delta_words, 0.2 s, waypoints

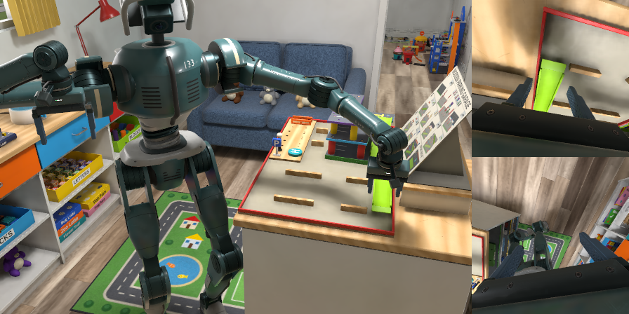R -442 453 1019, -1 100 0, -97 -1 -23, 110. L 422 707 1122, 10 94 32, -95 0 31, 69. Base. Camera 800, -1 46 89, 100 3 0

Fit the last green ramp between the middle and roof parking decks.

R right 1 away 1 tipaway 0 L down 10 away 5 ccw 1 B500500500
